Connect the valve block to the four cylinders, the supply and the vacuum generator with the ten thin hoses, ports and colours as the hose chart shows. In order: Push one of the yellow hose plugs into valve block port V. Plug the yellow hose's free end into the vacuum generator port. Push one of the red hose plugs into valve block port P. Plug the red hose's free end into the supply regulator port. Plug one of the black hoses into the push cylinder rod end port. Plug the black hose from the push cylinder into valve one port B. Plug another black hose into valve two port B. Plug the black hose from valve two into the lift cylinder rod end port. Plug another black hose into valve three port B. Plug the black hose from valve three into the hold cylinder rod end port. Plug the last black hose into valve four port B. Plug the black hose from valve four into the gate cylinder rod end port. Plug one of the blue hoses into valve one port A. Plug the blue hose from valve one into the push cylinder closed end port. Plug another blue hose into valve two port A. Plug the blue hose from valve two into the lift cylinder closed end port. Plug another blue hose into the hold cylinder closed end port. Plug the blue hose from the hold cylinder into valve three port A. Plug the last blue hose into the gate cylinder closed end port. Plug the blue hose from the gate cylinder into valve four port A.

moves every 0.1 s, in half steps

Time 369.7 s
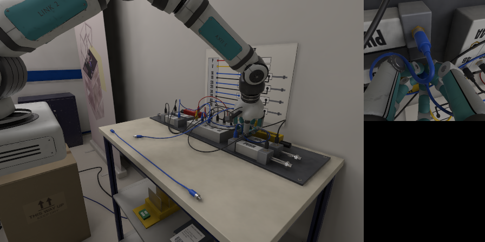C518 R559564418513591540532458585007t500486643i511497646m506508644r494508644l488497645e467453367

hold
hold
hold
R500502498502500498500
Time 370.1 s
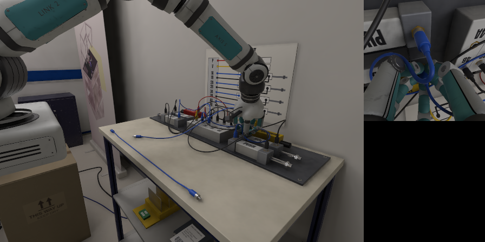C518 R559564418513591540532458585007t500485643i511497646m506508644r494508644l488496645e467453367

R500508498
R500512500502500498500
R500516500
hold
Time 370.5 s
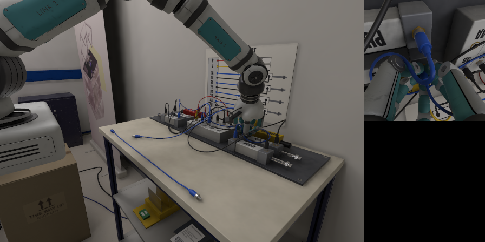C518 R559564418514590541531456584007t500486643i511497646m506508644r494508644l489497645e468453367

R500516500
hold
hold
R500510500
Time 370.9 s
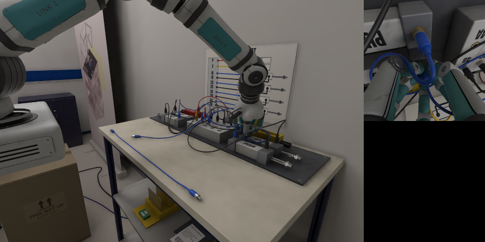C518 R559564418514590542531456584007t500486643i511497646m505508644r494508644l488497645e468453367

R500504500i467510472m484477477l531509475
R500502500t500511493i476507481m488483485r513483484l523507483
R500500500t500501500i494501494m499497497r503497496l505501495
R500498500t500494503i508497500m506508502r495508502l493497501
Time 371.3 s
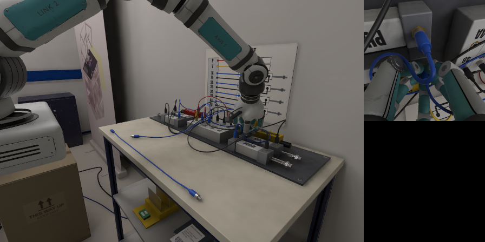C518 R559564418514590541531457584007t500485643i511497646m506508644r493508644l488496645e467453367

R500496500t500493503i510496500m507510502r493510502l491497501
Rt500493503i510496501m507510503r493511503l490497502
Rt500494503i506498501m503505502r497505501l495498501
R496500497i501499501m501501501
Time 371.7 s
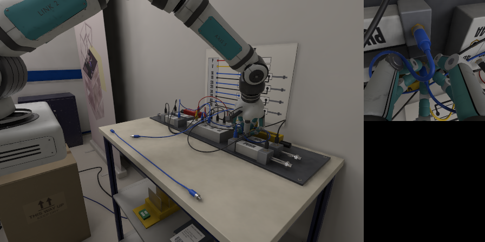C518 R559563418514590541531456584027t500480646i522493646m513518647r487519647l479493647e467453367

Rt500495503i499500500r501499500l501500500
R496498497t500494502
R496472497t500494502
R496440497
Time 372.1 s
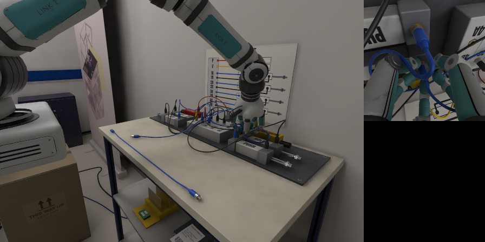C518 R559561418514590542531456584029t500476648i521493647m513518647r487518647l479493647e466451366

R496406497498504500500
R490390501496510501500t500501500
R462390509492518503500t500503499
R431408516487526506500t500504499
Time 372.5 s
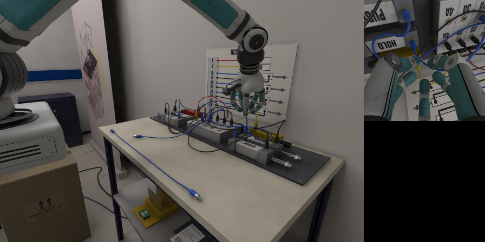C518 R555539418516591537538459583029t500475648i521493646m513518647r487518647l479493647e456440365

R402448522486532510500
R381490527484536512500
R374514531482540512500
R372520530484542514500
